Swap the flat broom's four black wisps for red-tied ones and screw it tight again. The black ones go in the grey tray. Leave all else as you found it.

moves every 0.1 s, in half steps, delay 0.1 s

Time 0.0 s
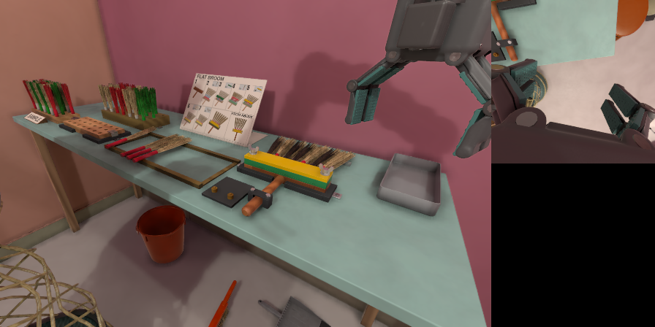C527 R549524318501600500555500416112e447404308

hold
B504500506
B512500520
R502502506 B523501538
R504504512 B532501552
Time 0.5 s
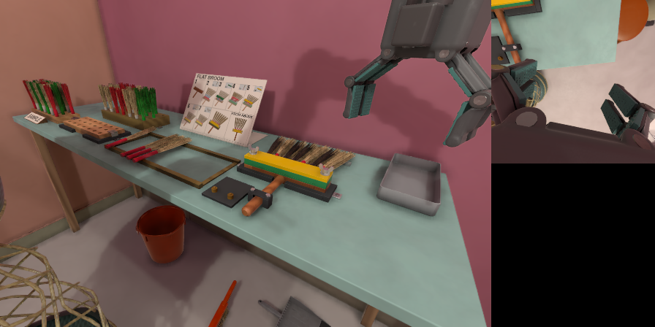C527 R552523327501600501558500418112e449404312

B536502558
B534502557
B528501546
B519501529
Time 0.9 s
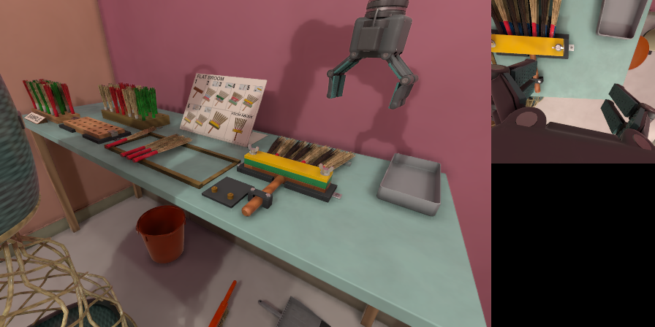C527 R560524375500600500571500429112e460404341

hold
R498496490
hold
hold
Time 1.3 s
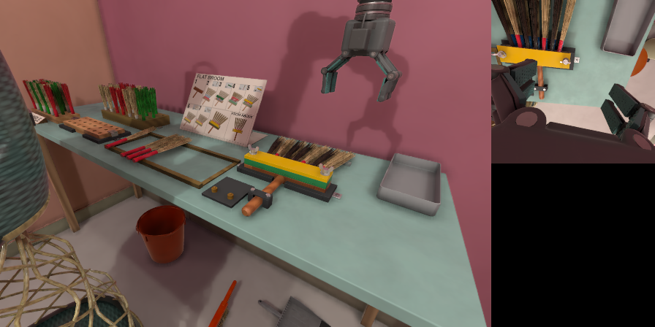C527 R561524384501600500573500432112e463404351

R500502506
hold
hold
hold
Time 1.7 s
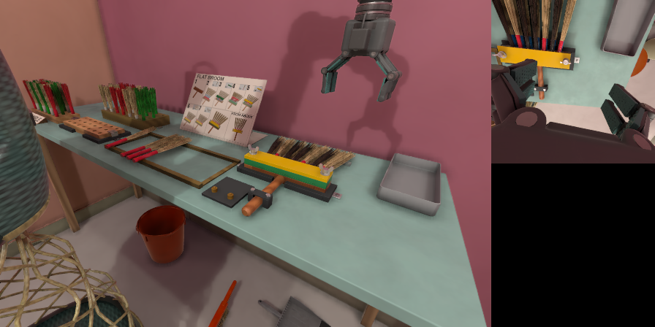C527 R561524384500600500573500432112e463404350

hold
R498506502500514500460
R496514500500532500460
R494526502500558500460
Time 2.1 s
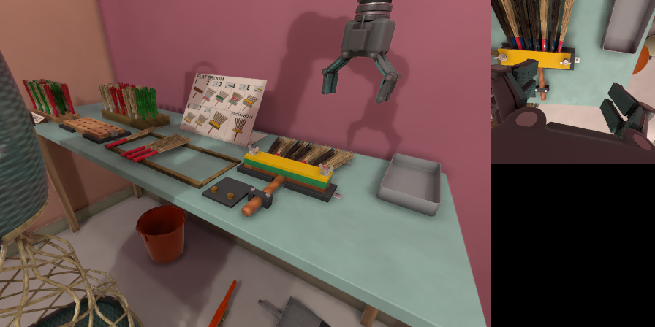C527 R560525384500600501568500427103e463404351

R492536504500582500460
R492544504498598500480
R492546504498604500500
R492546504498606500500e479544592
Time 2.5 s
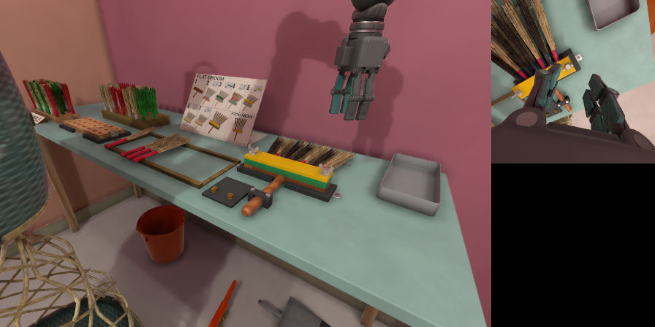C527 R559533385500600500512500401050e460409365

R490546502500606500500e479548590
R490546504500606500500
R490546504498606500500
R492546502498606500500
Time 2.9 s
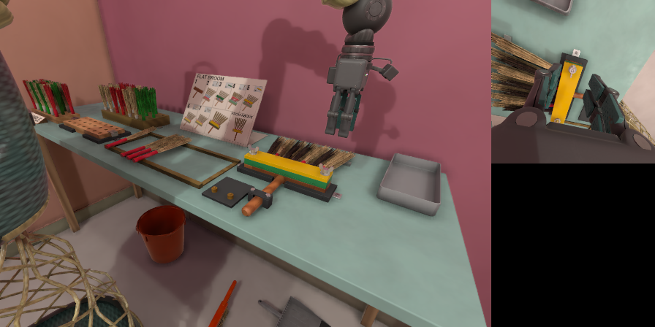C527 R557543385500600500437500422050e457419383

R492548502500606498500
R492546502500606498500e487562568
R490546504498606500500
R490544504498602500500
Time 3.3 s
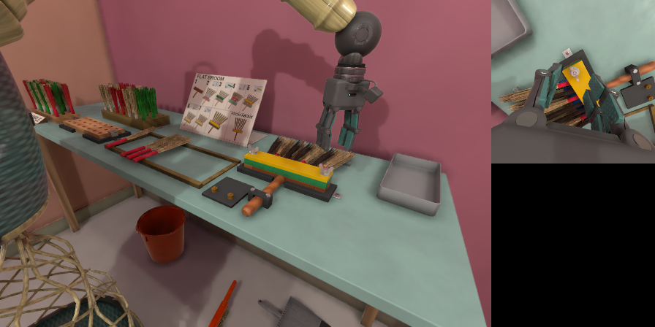C527 R556553386500600500400500490050e454432399

R492542502500592498500
R494530500500570498500e500526518
R496518500500544500500e506504498
R498506502500522500500e506494492
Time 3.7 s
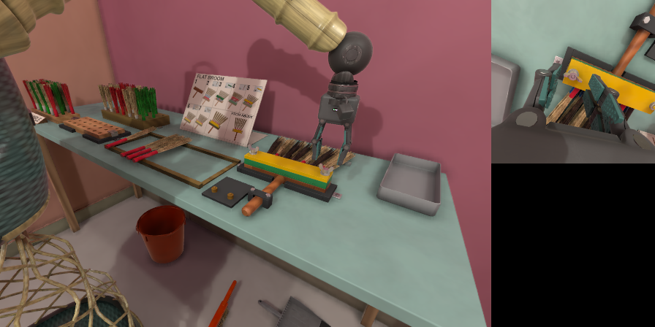C527 R554561386500600500413500549050e453442407

hold
hold
hold
R500520498500498500500
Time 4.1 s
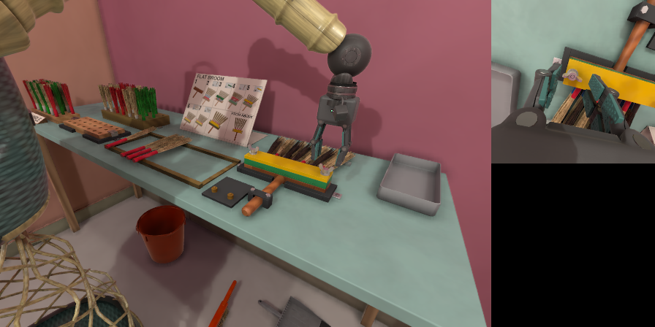C527 R554562387500600500416500554050e454441407

R502538498
R502540498502498500500
R500528500
R498514500
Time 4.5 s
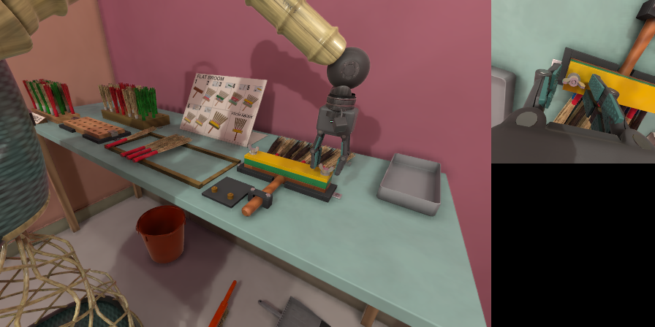C527 R555569386500600500415500553050e457443406

hold
hold
R500498500500500500460
R500498500500500500460
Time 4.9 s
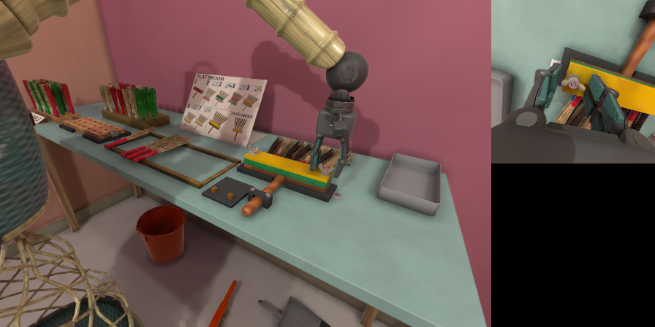C527 R555570387500600501415500553050e458444406

R498498500500500500460
R498500500500500500476
hold
hold
hold
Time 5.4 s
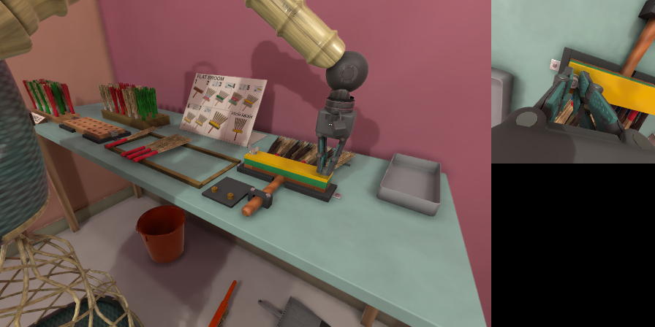C527 R554570387500600501415500553012e458444406

hold
R500500498498454500500e508486486
R500500498500406500500
R500500498500388500500e525458452
R500500498500388500500
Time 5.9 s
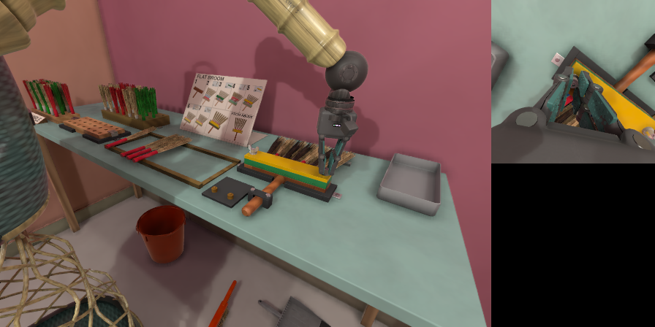C527 R554570387500600500401500512012e460440402

R500500498500388500500
R500500498500388502500
R502500498500388502500
R502500498500388502500e535466432
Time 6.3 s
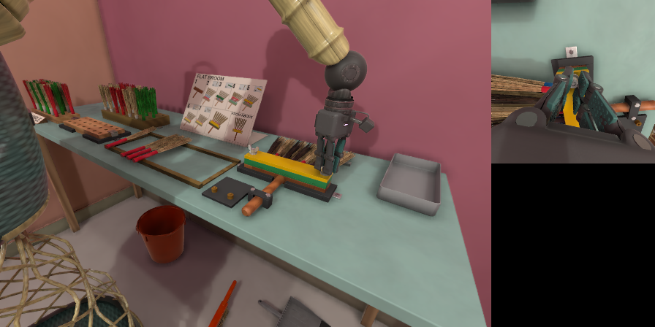C527 R554570387501600499425500434012e465431390

R502500498500388502500
R502500498500388502500
R502500498502388502500
R502500498502388502500
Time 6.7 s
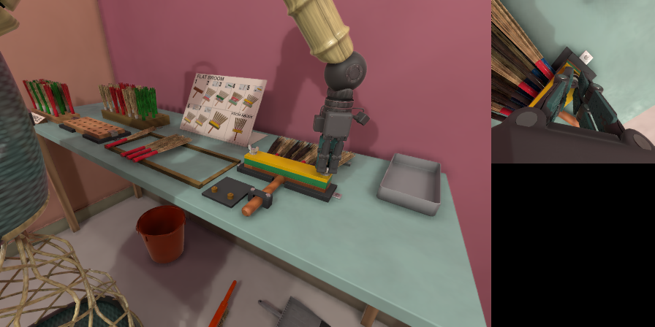C527 R554569387501600499498499400012e473424375

R502498498500386502500
R502498498500386502500e537490425
R502498498500388502500
R502498498502388502500
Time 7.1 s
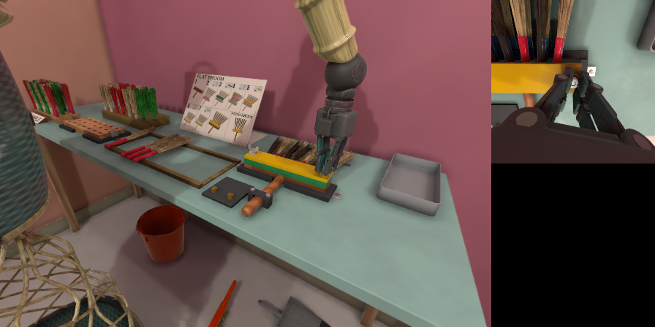C527 R554569387501600499574499432012e481421359

R502498498502388502500
R502498498502388502500
R502498498500388500500
R502498498500388500500
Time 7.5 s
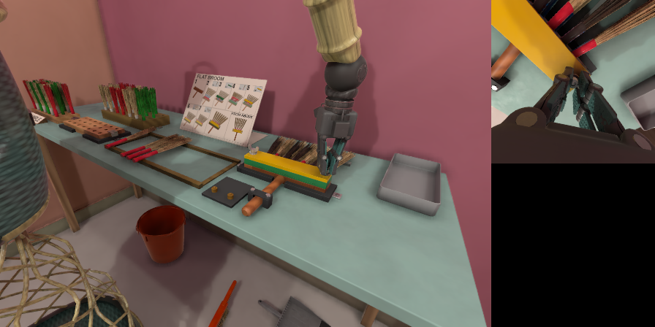C527 R554569387501600500600499509012e488422342

R502498498500388502500
R502498498500388502500
R502498498500388502500
R502498498502388502500
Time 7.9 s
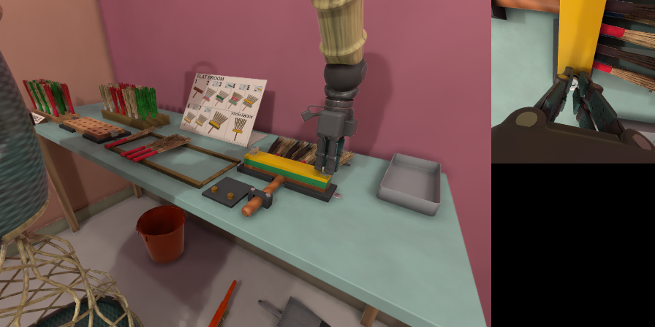C527 R554569387501600500560499580012e496426326

R502498498502388502500
R502498498500388502500
R502498498500388500500
R502498498500388500500
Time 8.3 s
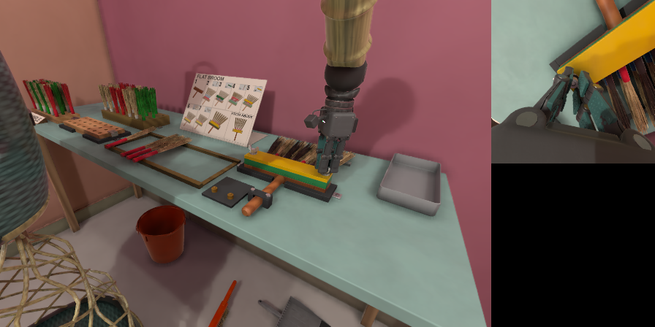C527 R554569387501600500481500598012e504434310

R502498498500388502500
R504498498500396502500
R504498498500434502500
R504498498500476500500
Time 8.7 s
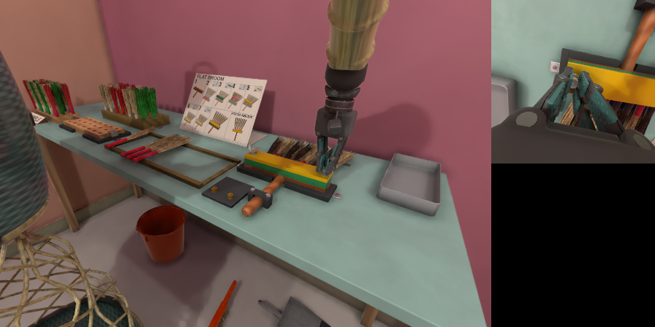C527 R554569387500600500418500557012e509443298

hold
hold
R500500500500500500500
hold
hold
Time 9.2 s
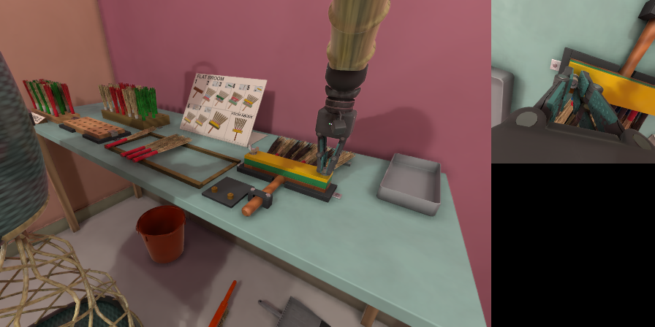C527 R554569387500600500415500552012e510445297

hold
R500500500500500500500
hold
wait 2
R498500500500502500538
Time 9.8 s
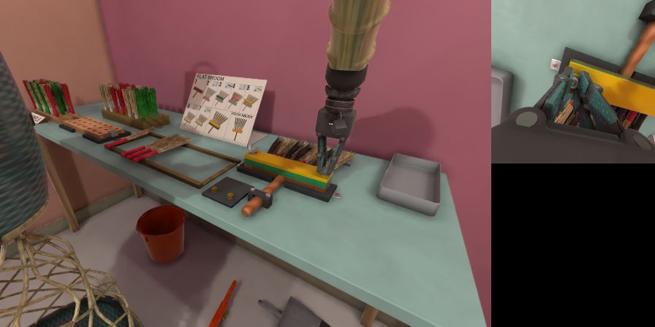C527 R554569387500600500414500551012e510445297

hold
hold
hold
hold
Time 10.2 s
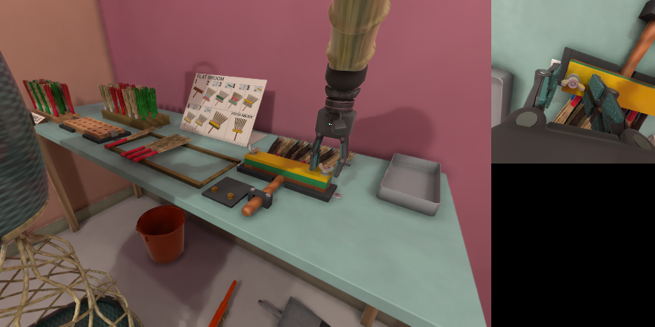C527 R554569387500600500415500552050e510445297

hold
R500498502
hold
R500498500500510500500
R500498498500546500500
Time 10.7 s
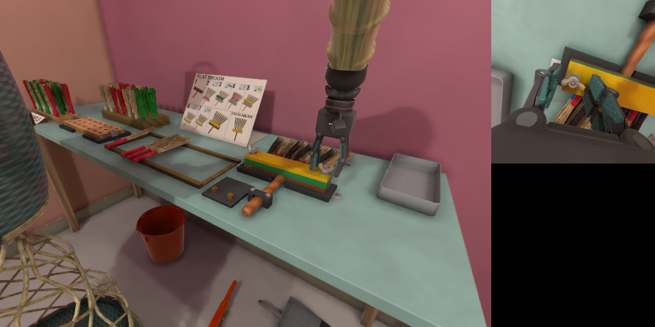C527 R554569387500600500415500553050e510445297

R502498498500582500500
R500498500500600498500
R498498500498608498500
R498498500500612500500
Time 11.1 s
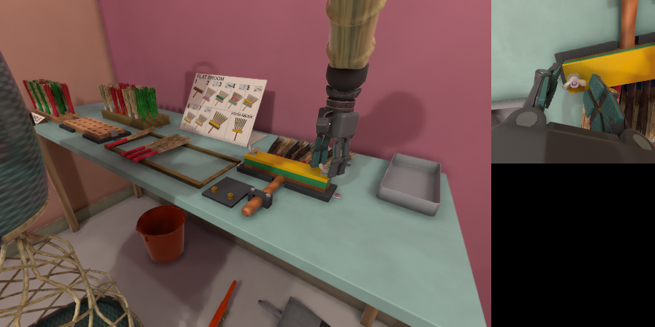C527 R555569387501600501460500592050e507439303

R500498500500612500500
R500498500500612500500
R500498502500612500500
R498498502498612500500
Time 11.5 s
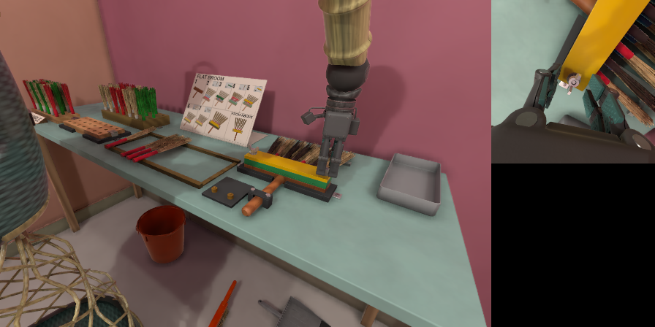C527 R555569386500600501542499591050e500430317

R498498500498612500500
R498500500500612498500
R498500500500610498500
R498498500500610500500
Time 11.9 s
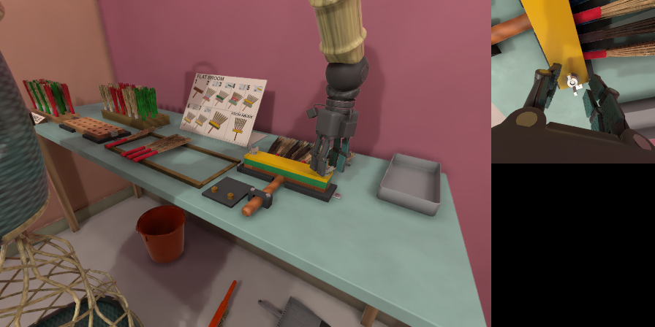C527 R555569386501600501596499529050e493423333

R500498500500612500500
R500500500498612500500
R498500502498612500500
R498500502500612500500
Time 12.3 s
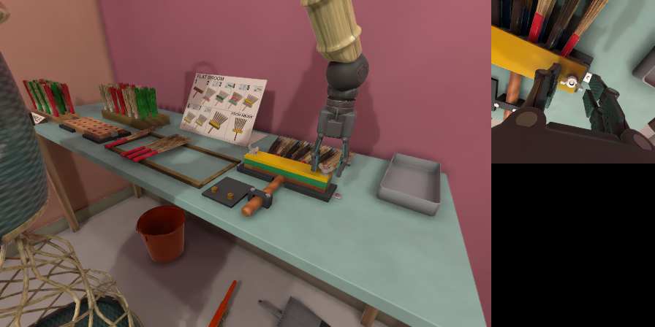C527 R555569386501600500586499449050e485421349

R498500500500610500500
R500500500500610500500
R500498502500612500500
R498500500498612500500
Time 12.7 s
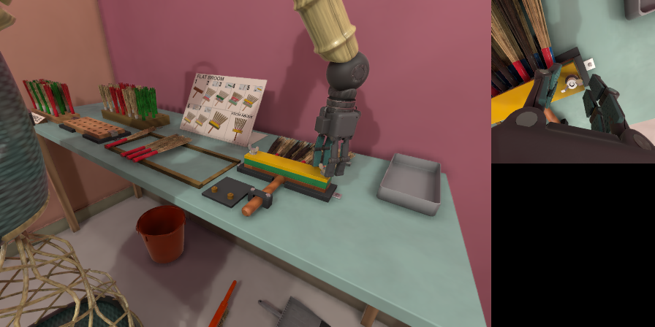C527 R555569386500600500519500402050e478422365

R498498500498610498500
R498500500500610498500
R500500500500612500500e463534575
R498500500500612500500
